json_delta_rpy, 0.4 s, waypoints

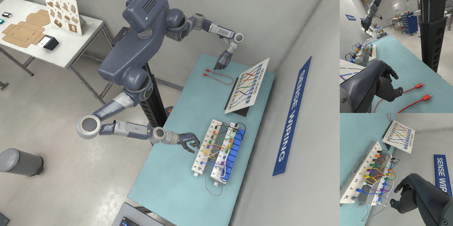R 421 -326 245, 68 -29 -67, 38 92 -2, 9, tips 15 30 124, 15 65 125, 6 43 74, -10 40 66, -21 39 60. L 316 326 123, -33 -10 -94, 5 99 -13, 14, tips 15 -26 124, 15 -67 126, 7 -44 74, -10 -40 66, -21 -38 59. Base. Camera 514 -567 1222, -28 35 -89, 90 43 -12

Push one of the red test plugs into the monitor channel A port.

{"right": {"position": {"x": 0.2, "y": -0.1, "z": 0.2}, "thumb": {"thumb_x": 0.2, "thumb_y": 0.0, "thumb_z": 0.0}, "index": {"index_x": -0.2, "index_y": 0.5, "index_z": 0.3}, "middle": {"middle_x": -0.1, "middle_y": 0.1, "middle_z": 0.2}, "ring": {"ring_x": 0.0, "ring_y": 0.0, "ring_z": 0.2}, "little": {"little_x": 0.5, "little_y": 0.0, "little_z": 0.6}}, "left": {"position": {"x": -29.8, "y": -10.6, "z": -71.2}, "rotation": {"roll": 8.0, "pitch": 19.4, "yaw": -1.0}, "thumb": {"thumb_x": 0.1, "thumb_y": 0.2, "thumb_z": 0.0}, "index": {"index_x": -0.1, "index_y": -0.3, "index_z": 0.0}, "middle": {"middle_x": 0.0, "middle_y": 0.1, "middle_z": 0.0}, "ring": {"ring_x": -0.1, "ring_y": -0.8, "ring_z": -0.7}, "little": {"little_x": 0.7, "little_y": -0.2, "little_z": -0.7}}}
